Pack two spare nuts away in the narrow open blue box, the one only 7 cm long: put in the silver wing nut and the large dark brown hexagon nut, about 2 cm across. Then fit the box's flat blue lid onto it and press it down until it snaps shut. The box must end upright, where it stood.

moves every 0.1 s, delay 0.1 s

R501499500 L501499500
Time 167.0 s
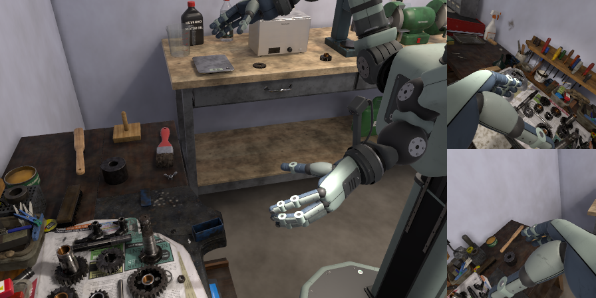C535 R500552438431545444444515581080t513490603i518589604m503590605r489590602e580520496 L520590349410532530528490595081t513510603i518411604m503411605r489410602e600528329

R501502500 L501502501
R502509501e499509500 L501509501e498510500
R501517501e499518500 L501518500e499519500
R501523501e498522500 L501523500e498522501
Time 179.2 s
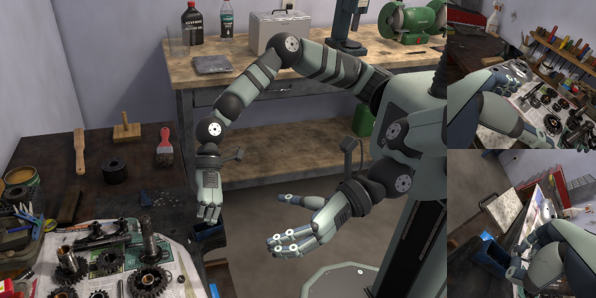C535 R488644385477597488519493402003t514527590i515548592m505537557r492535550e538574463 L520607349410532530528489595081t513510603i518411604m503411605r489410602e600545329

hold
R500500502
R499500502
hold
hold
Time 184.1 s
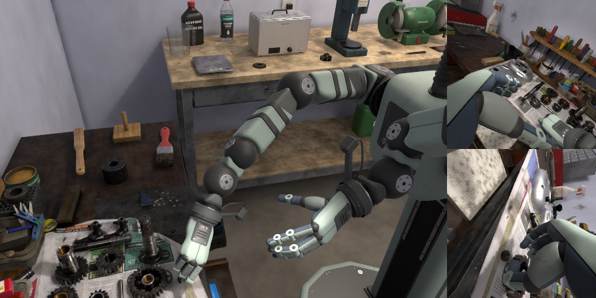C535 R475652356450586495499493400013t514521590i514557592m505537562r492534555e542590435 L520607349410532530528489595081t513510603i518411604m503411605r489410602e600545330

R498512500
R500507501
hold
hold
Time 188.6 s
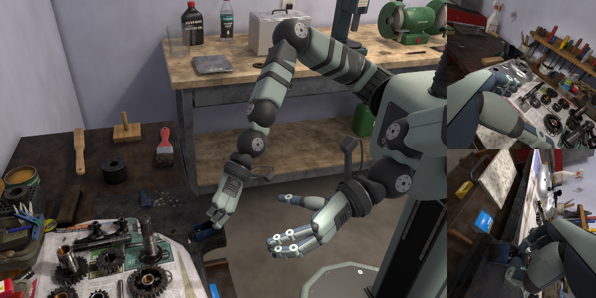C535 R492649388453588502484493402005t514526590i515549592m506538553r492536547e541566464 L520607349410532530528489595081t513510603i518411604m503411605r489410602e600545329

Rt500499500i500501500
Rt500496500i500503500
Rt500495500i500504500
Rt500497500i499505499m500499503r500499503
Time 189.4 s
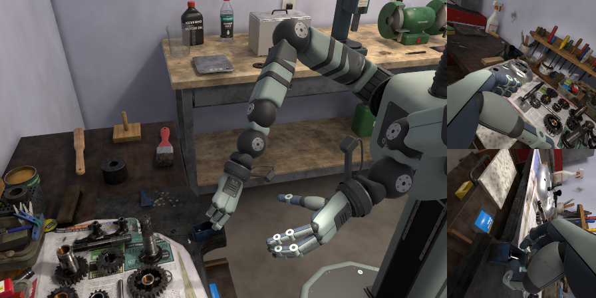C535 R492649388452588502484493402012t514522591i514556591m506538557r492534551e541566464 L520607349410532530528489595081t513510603i518411604m503411605r489410602e600545329

Rm500499503
hold
R500498501t500499500i500501500m500500501
R496491503499503499500
R490484507499506498500t500498500i500502500
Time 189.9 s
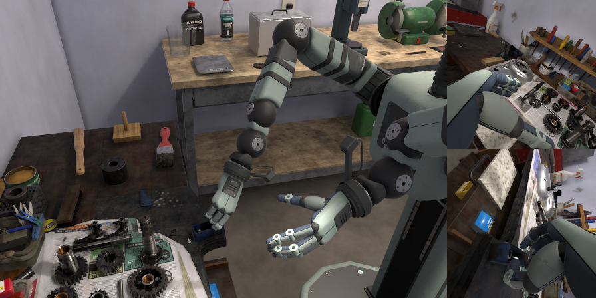C535 R491649388453588502484493402011t514522590i514557591m506537562r492534555e541566464 L520607349410532530528489595081t513510603i518411604m503411605r489410602e600545329

R484485510500510497500t500497500i500502500
R479488513500515496500t500498500
R476492514500517495500t500497500i500503500
R475494515499517495500t500498500i500502500
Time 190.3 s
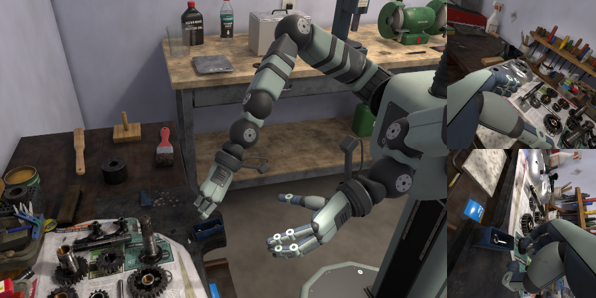C535 R485643392457590508469494405015t514520590i514559592m506537562r492534555e543564464 L520607349410532530528489595081t513510603i518411604m503411605r489410602e600545329

R475497516499517495500t499496500i499504500
R475498516498517495500t500498500i500501500
R475500516498517495500t499497500i499503500
R475501516498517496500t500498500
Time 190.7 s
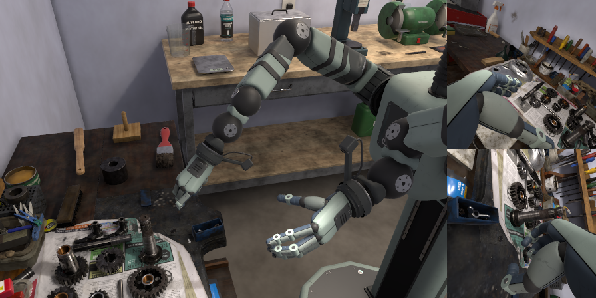C535 R474642399468594516445495417020t514517590i514562592m506537562r492534555e542566462 L520607349410532530528489595081t513510603i518411604m503411605r489410602e600545329

R475502516498517496500
R475502516497517496500
R475504516497517496500
R476505517497517496500
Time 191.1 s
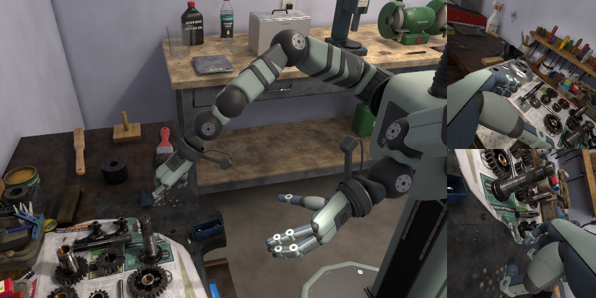C535 R462643406480596519425497434023t513515590i513564592m506537562r492534555e539572458 L520607349410532530528489595081t513510603i518411604m503411605r489410602e600545330

R476506516496517497500
R476507516496517497500
R478511516496517497500
R480513515496516498500
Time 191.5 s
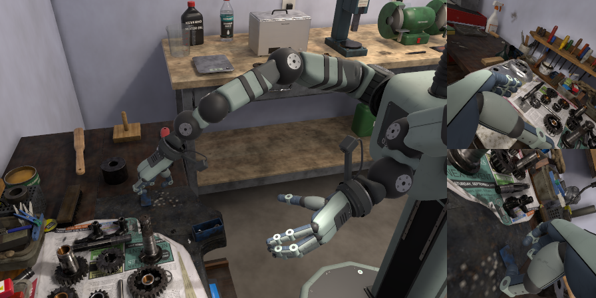C535 R451646413490598517410499456023t514515590i513564592m506537562r492534555e537582451 L520607349410532530528489595081t513510603i518411604m503411605r489410602e600545330

R487512512497513499500
R494509507498510499500
R498504504
R502500501499501501500
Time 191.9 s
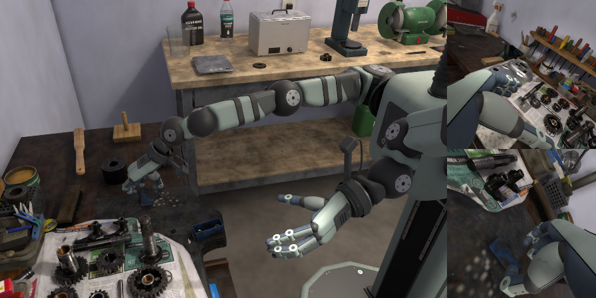C535 R445651418497599514403501475023t514515590i513564592m506537562r492534555e537600442 L520607349410532530528489595081t513510603i518411604m503411605r489410602e600545330

R502498503
hold
R502500502
R502507503e498499504
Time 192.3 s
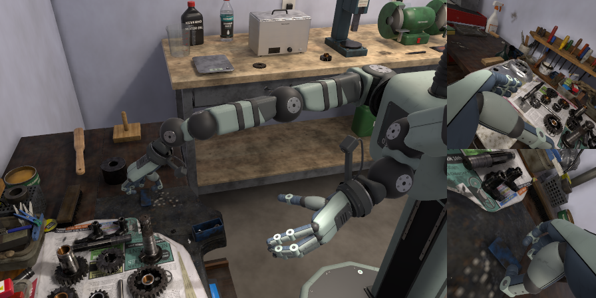C535 R445652418497599513403500476023t514515590i513564592m506537562r492534555e537601442 L520607349410532530528489595081t513510603i518411604m503411605r489410602e600545330

R502514505e498499507
R502515505e498504505
R502512504e500508502
R503507502
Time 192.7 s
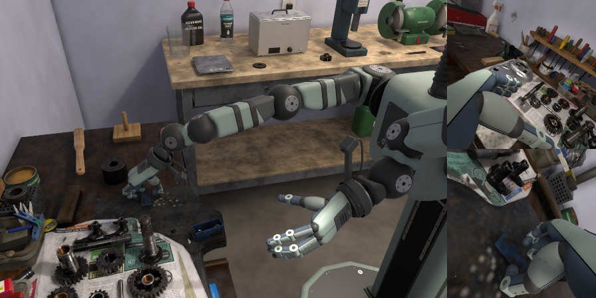C535 R444657419497599513403500476023t514515590i513564592m506537562r492534555e537601443 L520607349410532530528489595081t513510603i518411604m503411605r489410602e600545329

hold
hold
Rt500501500i500499500
Rt500504500i500495500
hold
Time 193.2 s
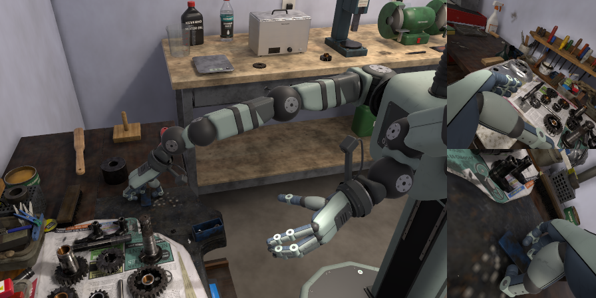C535 R444658419496599513403499476022t514515590i513564591m506537562r492534555e537602444 L520607349410532530528489595081t513510603i518411604m503411605r489410602e600545330

Rt500504500i500496501
Ri500496501
Rt500502500i500496501
Rt501502500i501495500
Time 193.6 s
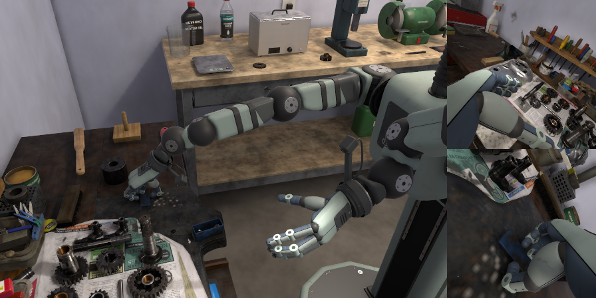C535 R444658419496599513403499476015t514519590i514559591m506537562r492534555e537602444 L520607349410532530528489595081t513510603i518411604m503411605r489410602e600545330

Rt501503500i501495500
Rt500500499i500499500
Rt500503499i500497499m500500499r500500499
Rt500506498i501495498m500500497r500500497
hold
Rt500506498i501493498m500500497
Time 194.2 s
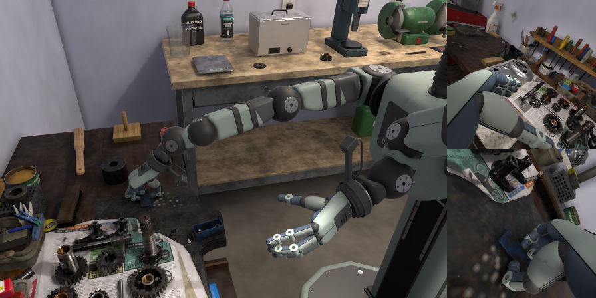C535 R444658419496599513403499476012t514521590i515556591m506537561r492534554e537602444 L520607349410532530528489595081t513510603i518411604m503411605r489410602e600545330

Rm500500497r500500498
Rr500500498
Rm500500497r500500498
hold
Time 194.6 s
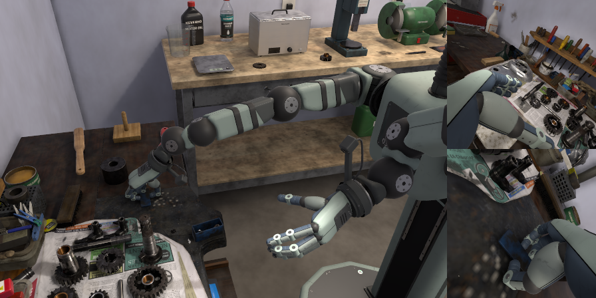C535 R444658419496599513403499476011t514522590i515555591m506537557r492534551e537602444 L520607349410532530528489595081t513510603i518411604m503411605r489410602e600545329

Rm500500498r500500498
hold
R503500501m500501498r500501498
R506492500501497500500
R510484497501493500500
R513480493500487501500
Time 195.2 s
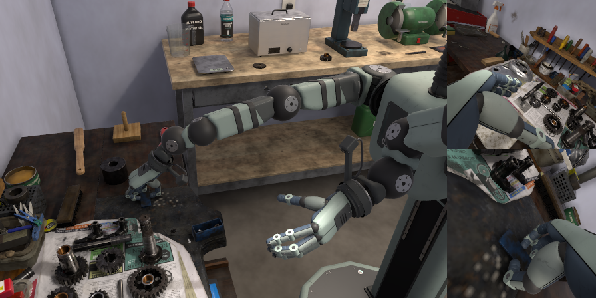C535 R445657419496599514403500474011t514522590i514555591m506538553r492535548e536599444 L520607349410532530528489595081t513510603i518411604m503411605r489410602e600545329

R516484491499483501500r500501499
R517487490499481501500
R518489489500481501500
R518491489500481501500
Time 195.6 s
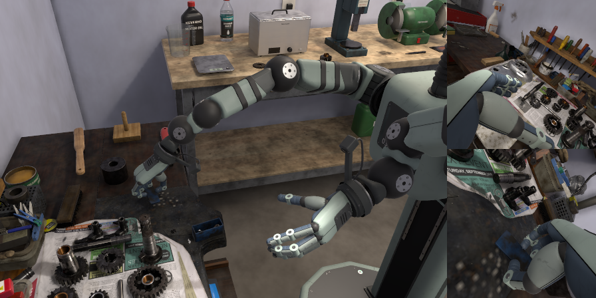C535 R450650414492599512412498452011t514522591i515555591m506538553r492536547e536584454 L520607349410532530528489595081t513510603i518411604m503411605r489410602e600545329

R517492489499481501500
R517493489499480501500
R518493489499480501500
R519494488499481501500
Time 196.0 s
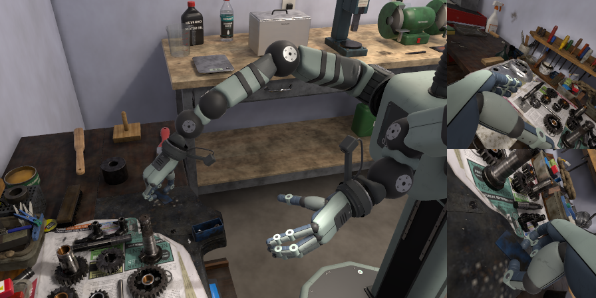C535 R457647409486599509430497429011t514522591i515555591m506538553r492536547e536577460 L520607349410532530528489595081t513510603i518411604m503411605r489410602e600545329

R518494488499481501500
R518495488500481500500
R518495488500481500500
R518496488499481501500
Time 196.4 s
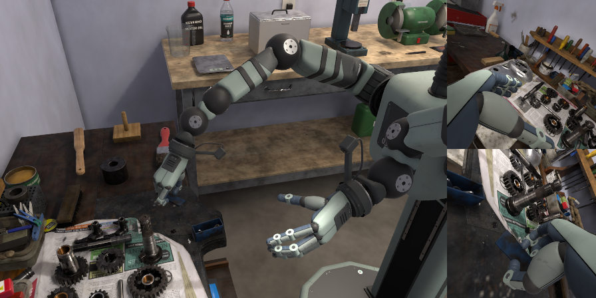C535 R465645403483599504453496412011t514522591i515555591m506538553r492536547e537575464 L520607349410532530528489595081t513510603i518411604m503411605r489410602e600545329

R518497489498481501500
R518497488498481500500
R518498488499481500500
R518498488499481501500
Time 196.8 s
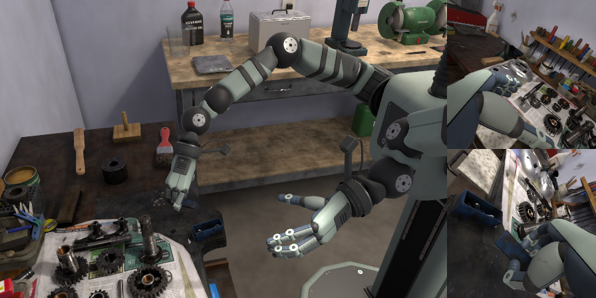C535 R472644397482598497481494402011t514522591i515555591m506538553r492536547e537574464 L520607349410532530528489595081t513510603i518411604m503411605r489410602e600545329

R518498488499481501500
R518499488499481500500
R517500488499481500500
R517502488498481500500
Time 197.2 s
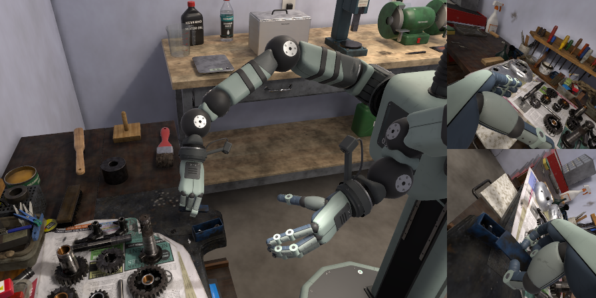C535 R479643391483598491510493401011t514522591i515555591m506538553r492536547e537576462 L520607349410532530528489595081t513510603i518411604m503411605r489410602e600545329

R517504489498482500500
R513506492499485500500
R508506495499489500500
hold
